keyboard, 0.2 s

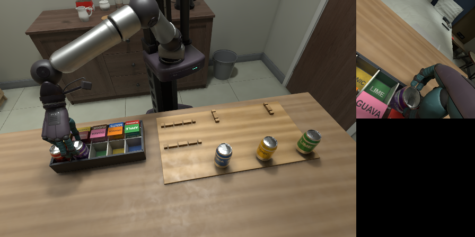R -352 523 362, 0 100 0, 17 0 -99, 44, tips 17 16 125, 24 75 126, 7 75 125, -10 43 56, -22 41 51. Base. Camera 623, -2 74 67, 100 3 0

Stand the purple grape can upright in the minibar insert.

> d2 w1 x15 thumb -1 0 0
